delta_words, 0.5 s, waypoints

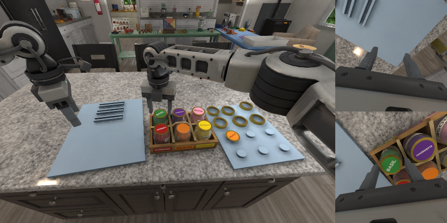R -29 329 371, 0 100 0, 99 0 -16, 61. L -287 273 288, 0 100 0, 52 0 -85, 62. Base. Head 9 42. Camera 427, 0 67 75, 100 0 0

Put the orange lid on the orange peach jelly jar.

R right 186 up 14 near 41 ccw 18 open 3 L right 0 B500500500 E501500
